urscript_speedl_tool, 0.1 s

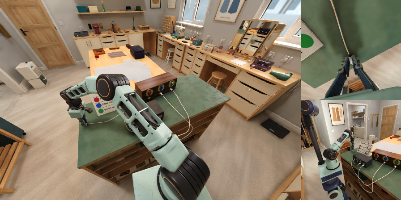R -481 635 405, -17 99 -3, 14 0 -99, 11. Camera 1558, 0 70 71, 100 0 0

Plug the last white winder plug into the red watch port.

speedl(in_tool([-0.001, -0.007, -0.132, 0.04, -0.01, 0.17]), a=5)
rq_move(255)
